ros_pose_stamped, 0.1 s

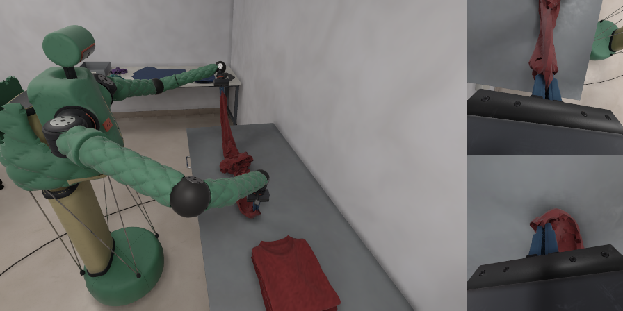R 831 -300 874, 0 0 -100, -99 15 0, 3. L 808 613 1131, 0 -48 -88, -100 0 0, 3. Base. Camera 488 -1086 1814, 20 79 -58, 98 -21 5
right_pose: {position: {x: 0.8312, y: -0.3003, z: 0.8738}, orientation: {x: -0.652, y: 0.758, z: -0.001, w: 0.002}}
right_gripper: {position: 0.0029}
left_pose: {position: {x: 0.8076, y: 0.6126, z: 1.1313}, orientation: {x: 0.685, y: -0.686, z: 0.174, w: 0.173}}
left_gripper: {position: 0.0030}
base: {forward: 0.0000, left: 0.0000, turn_left: 0.000}

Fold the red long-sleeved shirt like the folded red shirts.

right_pose: {position: {x: 0.8327, y: -0.3011, z: 0.8896}, orientation: {x: -0.628, y: 0.778, z: -0.001, w: 0.002}}
right_gripper: {position: 0.0056}
left_pose: {position: {x: 0.8085, y: 0.6130, z: 1.1311}, orientation: {x: 0.685, y: -0.686, z: 0.174, w: 0.174}}
left_gripper: {position: 0.0044}
